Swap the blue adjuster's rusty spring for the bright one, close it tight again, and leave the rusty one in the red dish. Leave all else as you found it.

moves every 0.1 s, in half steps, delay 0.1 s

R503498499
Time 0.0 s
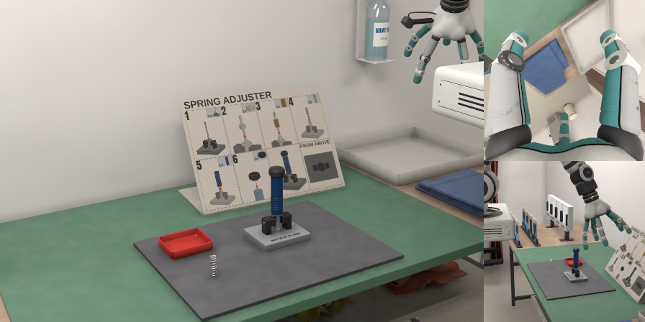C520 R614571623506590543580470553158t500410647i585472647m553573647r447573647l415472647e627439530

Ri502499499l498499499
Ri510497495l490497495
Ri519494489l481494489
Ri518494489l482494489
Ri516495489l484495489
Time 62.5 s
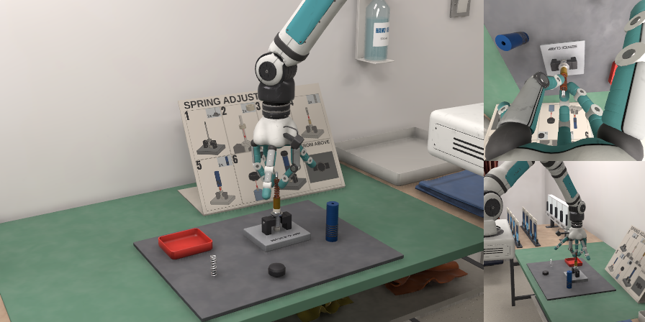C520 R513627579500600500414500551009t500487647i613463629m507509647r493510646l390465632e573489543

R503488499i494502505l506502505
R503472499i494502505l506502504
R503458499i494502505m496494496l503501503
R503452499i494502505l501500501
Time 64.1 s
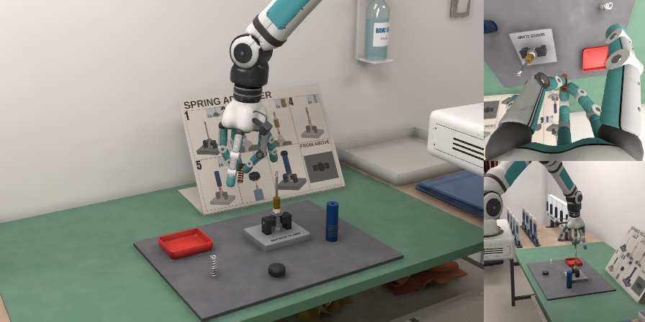C520 R491618574488599504415488551007t500489646i592470644m506509646r493510646l409470644e571488538

R418554478507500523500t500511494
R419558479509500524500
R426562480508500521500
R436564482507500519500
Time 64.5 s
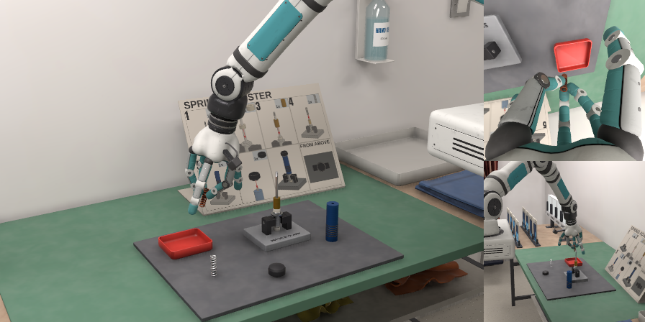C520 R472630569473596510418472550007t500488646i590471645m506509646r493510646l411471645e561500536

R453558488504500515500
R473544492501500512500
R488528497501500507500
hold
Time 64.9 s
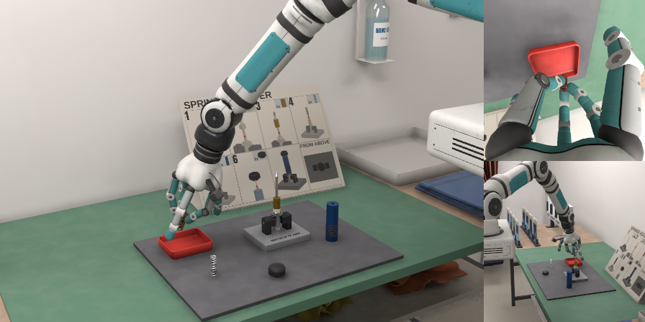C520 R463642567464593512421463549007t500488646i590471645m506509646r493510646l411471645e555512535

hold
hold
hold
R503508499
R503520499
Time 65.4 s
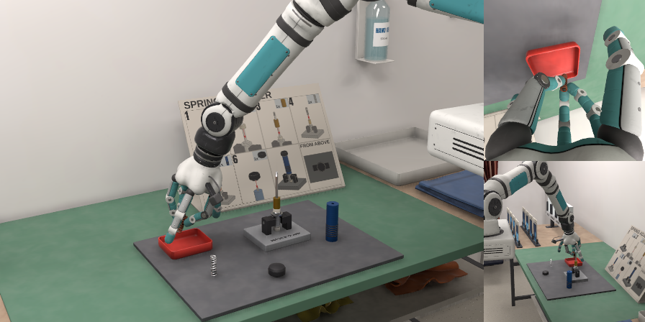C520 R462643567464592512421463549007t500488646i590471645m506509646r493510646l411471645e554513535

R503526499
R503528499502500501500
R503522499
R503514499
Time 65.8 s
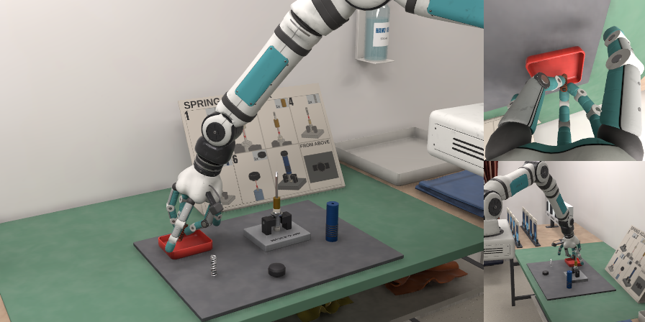C520 R462649567464592513421462549007t500488646i590471645m506509646r493510646l411471645e553518535

hold
R502500501
hold
hold
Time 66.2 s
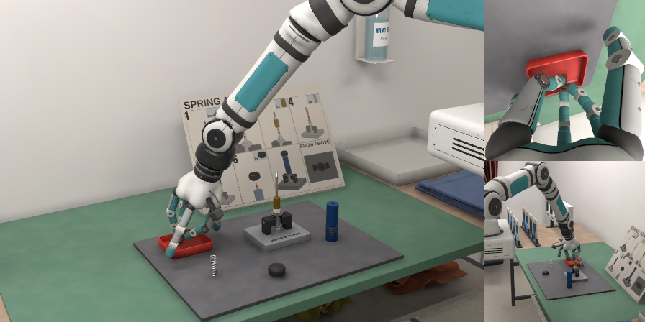C520 R462651567464592513421462548007t500489646i590471645m506509646r493510646l411471645e552520535

R503498499500502500500t500509495m496495496r504493495
R503498499497504501500t500503499m499498499r501497499
Rt500499500m500501500r500501500
hold
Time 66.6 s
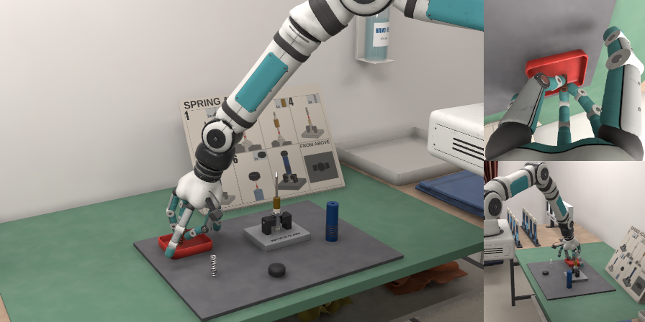C520 R462651567464592513422462550008t500488646i590471645m507509646r492510646l411471645e552520536

Rm500501500r500501500
R503498499t500499500m501501500r499501500
Rt500497500m502502500r498502500
R503494499t500492500i508497496m505506500r496506500l492497496
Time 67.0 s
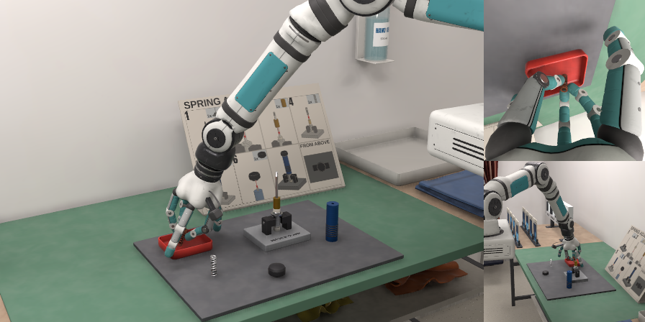C520 R462651567464592512422462550011t500487646i590471645m507511647r492512647l411471645e552520536

R503480499i515495491m505506500l487496492
R503466499i516495490l487496492
R503464499i513496491l487496491
R506470496i510497492l489497492
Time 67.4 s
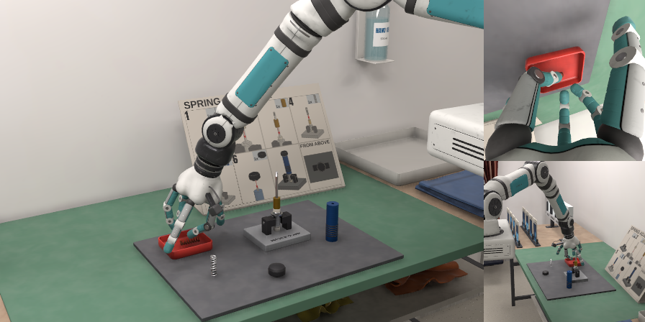C520 R462648567463592513422462550025t500479646i602467638m512516646r488517647l401468639e553517535

R511474485501500498500l491497493
R519478471499500497500i504499496l494498495
R533480451497498497500i502499498
R545482435496498494500
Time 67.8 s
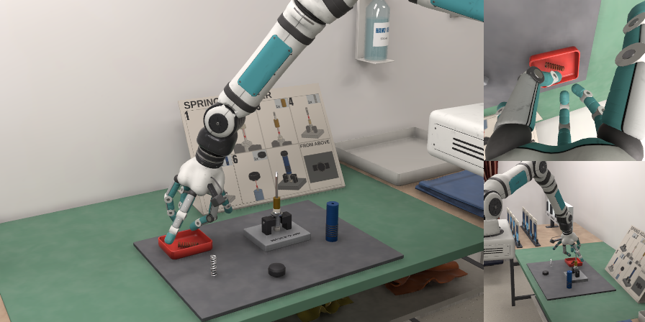C520 R464642564464593512422463550027t500479646i611464630m513517647r488517647l389464631e555511533

R552484425494498493500
R554488424493498492500l499500499
R551492426493498490500
R546494433494498493500
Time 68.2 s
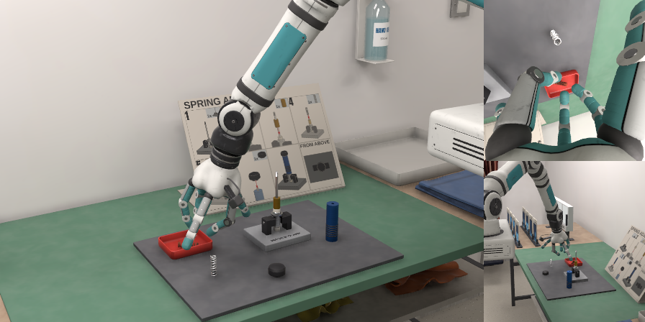C520 R475639548469595508419469550027t500479646i613463629m513517647r488517647l388464630e558501527

R536494448
R525496465499500497500
R514498484499500497500
hold
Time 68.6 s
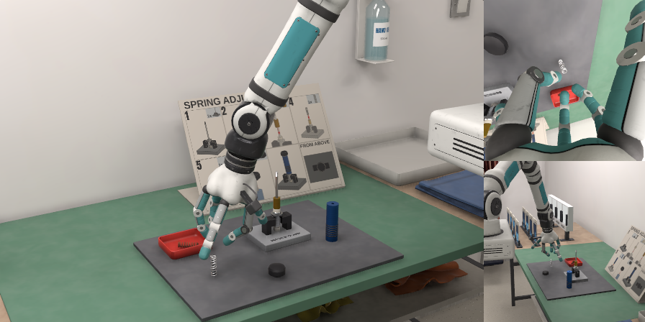C520 R483639536472596506418473551027t500479646i613463629m513517647r488517647l387464629e559496522

hold
hold
R487510501497500488500t500502500m499499500r501498500
R474524504495500476500t500503499m498498499r502497499l501500501
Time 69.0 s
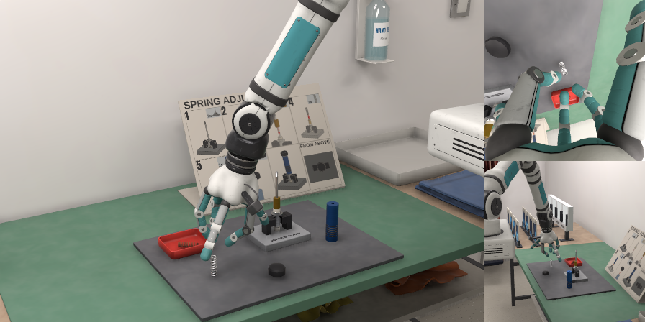C520 R483639536473596505418474551027t500479646i613463629m513517647r488517647l387464629e559496521

R477536503494500469500t500501500m499499500r501499500l500499500
R487540501494500469500l500499500
R496540500495500478500l500500499
R502534501497500488500
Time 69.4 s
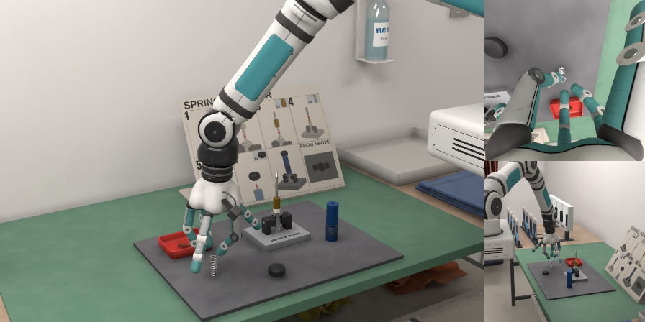C520 R479647537494600501414494551023t500481646i613463629m512516646r489516647l387463629e552510523

R504518500
R503504499l498500498
Rl498499498
R503498499500500500500l498499498
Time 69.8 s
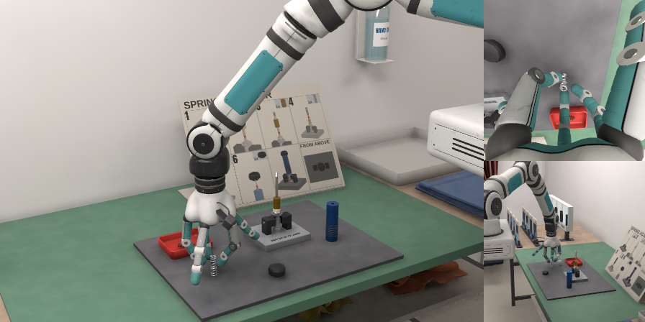C520 R479652537500600500414500551023t500480646i613463629m512516647r489516647l391464632e550516523

hold
Rt500501500m499499500r501498500l496499496
Rt500505500m497496500r503496500
Rr503496500
Rt500505500m497496500r503495500
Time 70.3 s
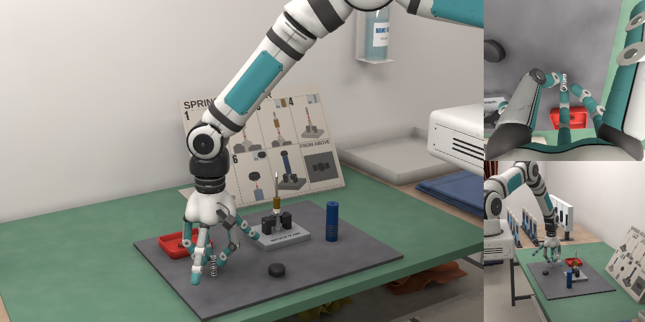C520 R479652537500600500414500551018t500483647i613463629m510514647r490514647l391464632e550516523

Rt500505500m497496500r503495500
Rt500505500m497496500r503495500
Rt500500499m497495500r501499499
Rt500499500m496495500
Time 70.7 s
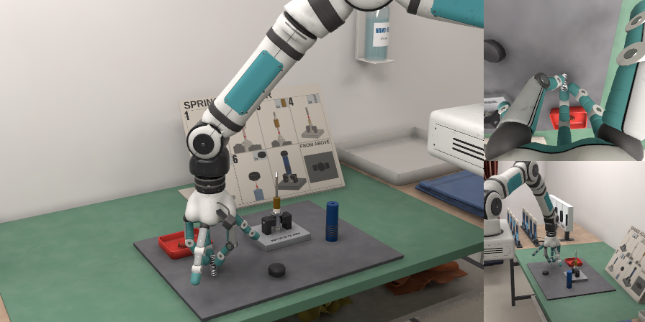C520 R479652537500600500414500551009t500487647i613463629m508510647r492510648l391464632e550516523

Rt500505498m498497498r503495497l497499497
Rt500511495i495502504m496496495r505493496l499500499
R503494499i494502505m497497496l503501503
R503480499i494502505m496495496r505492496l506502505
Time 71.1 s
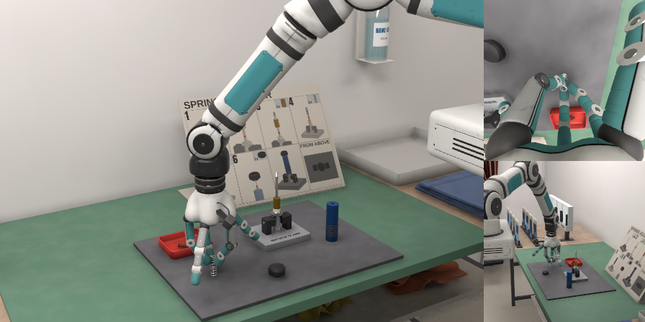C520 R479652537500600500414500551008t500488647i610464631m507509647r493510647l392465633e550516523

R503462499t500509495i494502505m496494496r505491495l506502504
R502450501i494502505l505502504
R505442504i494502504l505502503
R512436512i494502504l506502504
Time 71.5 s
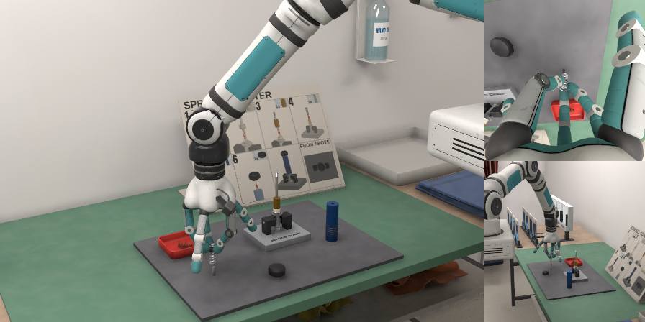C520 R479643537500600500414500551007t500488647i603466637m507509647r493510647l398467638e552511523

R521428521i494502504r505490494l504501502
R532426536i493502504l505501503
R543426550i493502504l504501502
R552432561i493502504l504501502
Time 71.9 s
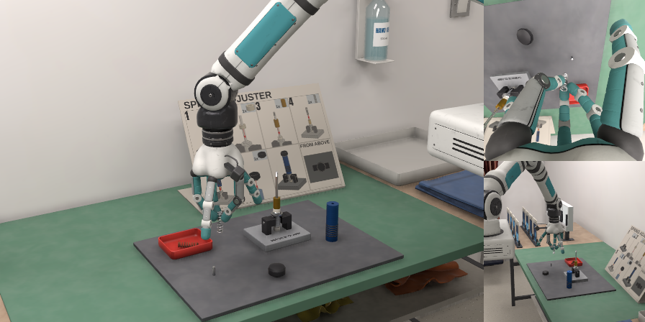C520 R484628543499600500414500551007t500488647i596469642m507509647r493510647l404469642e558499525

R556438565t500510495i495502503m495494496r506490494
R561446569t500511494m495493495r506489493l503501501
R562454572t500512493m494492494r507488492l503501501
R563460574l503501501
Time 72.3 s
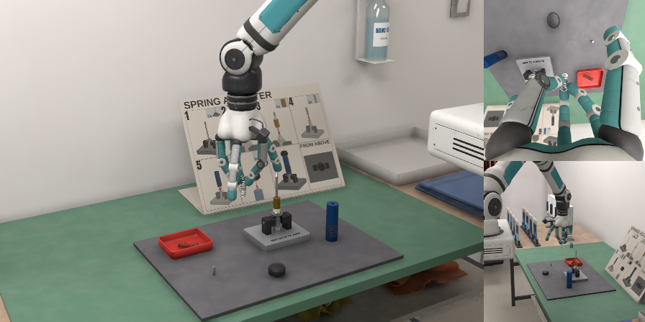C520 R497615558499600500414500551007t500488647i590471645m507509646r493509647l409470644e568487530

R563466574t500513493m494493495
R559474568
R549484557
R533494539
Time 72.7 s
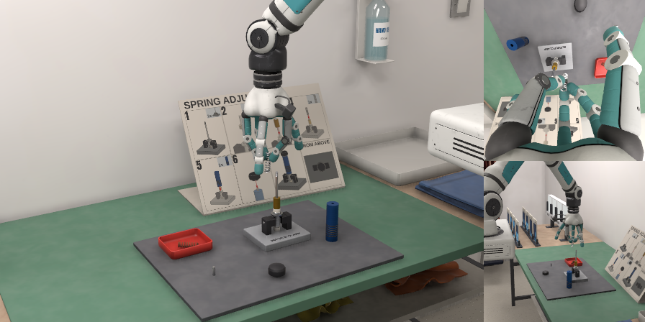C520 R509609574499600499414500551007t500488647i590471645m507509646r493509647l411471645e577480537

R520504520
R510504507
hold
R503498499
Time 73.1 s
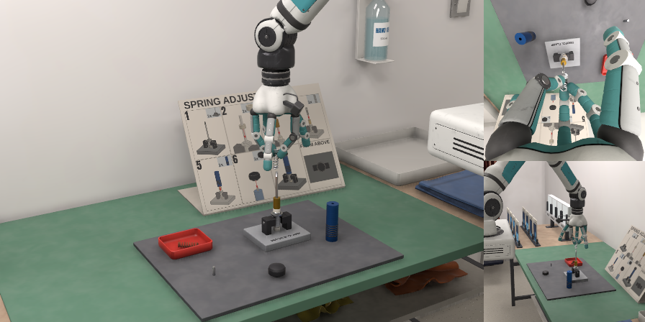C520 R513610578500600500414500551007t500488647i590471645m507509646r493509647l411471645e579480539

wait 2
R504500500
R507502503
R505504502
R504506500
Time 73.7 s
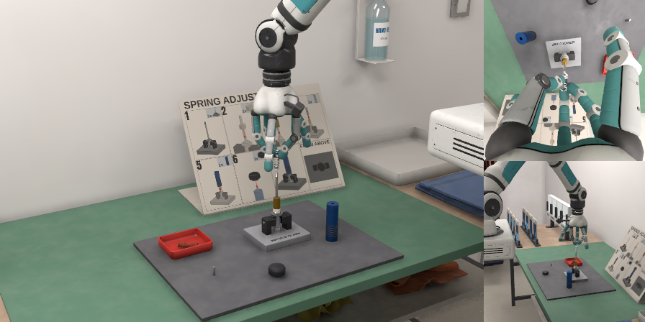C520 R513610579500600500414500551007t500488647i590471645m507509646r493509647l411471645e579480540

R503506497
R503506499m495493496r507487492
R503506499
R503506499
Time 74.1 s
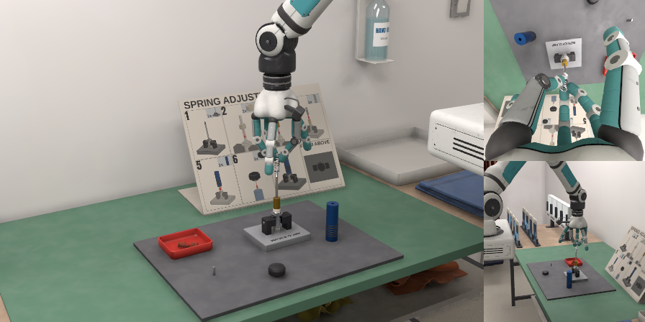C520 R513612579500600500414500551007t500488647i590471645m507509647r493509647l411471645e579481540

hold
hold
hold
R503512499
R501528498
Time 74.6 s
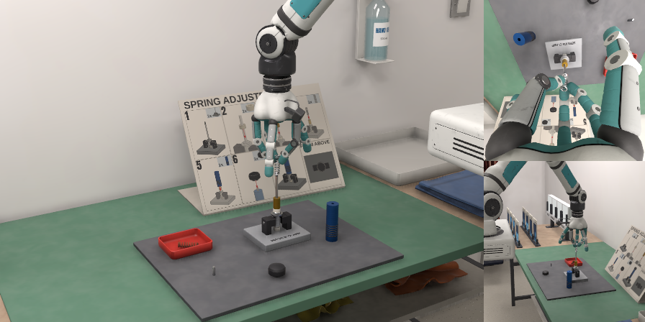C520 R513613579500600500414500551007t500488647i590471645m507509647r493509647l411471645e578481540

R501538498
R501540498
R503536499
R503530499
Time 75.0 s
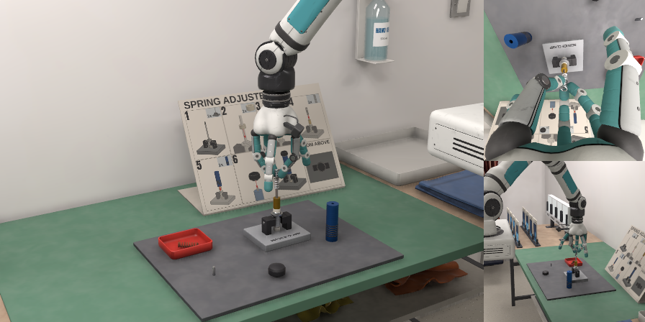C520 R513622579500600500414500551007t500488647i590471645m507509647r493509647l411471645e575486542

R503522499
R503514499
R503506499
hold
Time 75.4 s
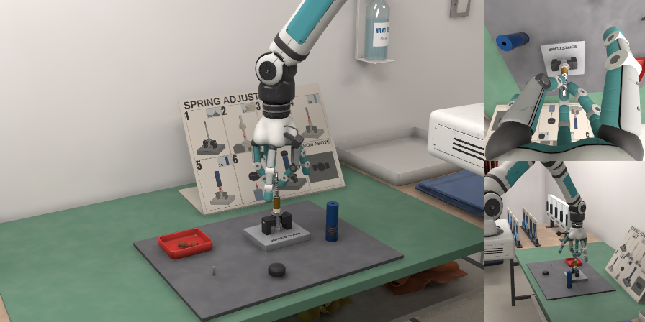C520 R513627579500600500414500551007t500488647i590471645m507509647r493509647l411471645e573489543

hold
R503498499500502500500t500506497m497497498r504493496
Rt500501500m500499500r500499500
R503498499500502500500t500499500m500501500r500501500
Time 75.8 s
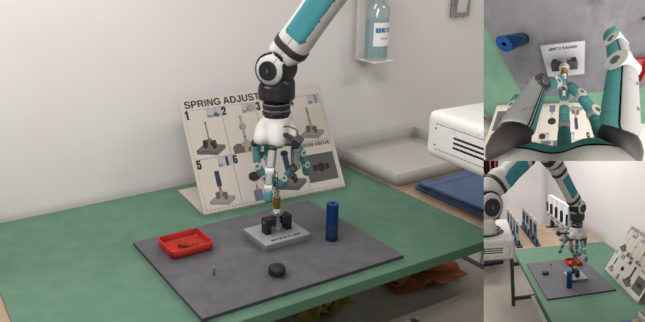C520 R513627579500600500415500552007t500488647i590471645m507509647r493509647l411471645e573489543

Rm501501500r499501500
Rt500499499
Rm501501499r499501499
Rt500495499i502499499m503504499r497504499l498500499
